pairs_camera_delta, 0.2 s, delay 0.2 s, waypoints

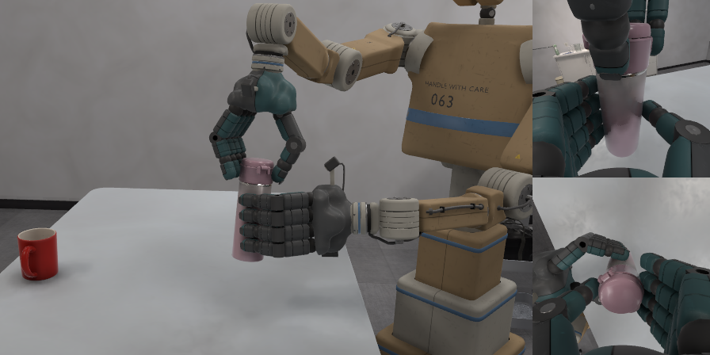R -17 -20 1069, -11 98 14, -95 -14 28, 55, tips 0 -43 180, 43 38 183, 14 38 183, -14 38 183, -43 38 183. L -17 78 1082, -99 1 16, 15 -13 98, 56, tips 0 43 181, 43 -39 183, 14 -39 183, -14 -39 183, -43 -39 183. Camera 1353, 3 -96 -26

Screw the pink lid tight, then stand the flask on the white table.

R: position x=-1 y=+1 z=+0 rotation rx=-1.9 ry=+17.7 rz=+3.0 grip=-15 thumb thumb_x=+0 thumb_y=+22 thumb_z=-5 index index_x=+0 index_y=-10 index_z=-2 middle middle_x=+0 middle_y=-10 middle_z=-2 ring ring_x=+0 ring_y=-10 ring_z=-2 little little_x=+0 little_y=-10 little_z=-2 | L: position x=+0 y=-1 z=+0 rotation rx=+0.7 ry=+0.0 rz=+0.0 grip=-14 thumb thumb_x=+0 thumb_y=-21 thumb_z=-5 index index_x=+0 index_y=+10 index_z=-3 middle middle_x=+0 middle_y=+10 middle_z=-2 ring ring_x=+0 ring_y=+10 ring_z=-2 little little_x=+0 little_y=+10 little_z=-2
